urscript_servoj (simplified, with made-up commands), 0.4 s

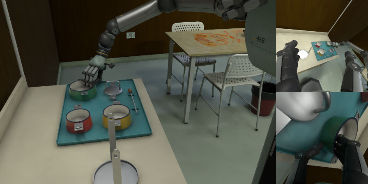R joints 87 64 -119 57 -31 37 60, 633 -538 24, 42 39 -82, 61 55 57, 15, tips 0 -4 141, 23 29 146, 0 29 146, -23 30 146. L joints 117 72 -50 143 -67 16 -104, 413 130 531, 66 -62 -43, -50 -79 37, 126, tips 0 76 145, 23 -74 147, 0 -74 147, -23 -74 147. Torso joints 769. Base. Camera 700 544 565, -24 -84 -48, -96 27 0
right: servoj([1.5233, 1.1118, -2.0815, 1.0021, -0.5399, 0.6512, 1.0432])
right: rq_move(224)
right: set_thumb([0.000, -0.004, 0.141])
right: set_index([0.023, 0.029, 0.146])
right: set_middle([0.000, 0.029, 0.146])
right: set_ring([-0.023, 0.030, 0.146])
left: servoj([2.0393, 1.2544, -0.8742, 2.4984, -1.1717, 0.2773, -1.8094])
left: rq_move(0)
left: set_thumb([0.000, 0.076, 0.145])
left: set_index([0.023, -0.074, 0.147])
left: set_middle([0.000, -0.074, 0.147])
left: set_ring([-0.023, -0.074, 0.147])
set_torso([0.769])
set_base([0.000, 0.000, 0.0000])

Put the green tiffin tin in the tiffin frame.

right: rq_move(255)
right: set_thumb([0.000, 0.005, 0.136])
right: set_index([0.023, 0.019, 0.145])
right: set_middle([0.000, 0.019, 0.145])
right: set_ring([-0.023, 0.022, 0.144])
set_base([0.000, 0.000, 0.0001])
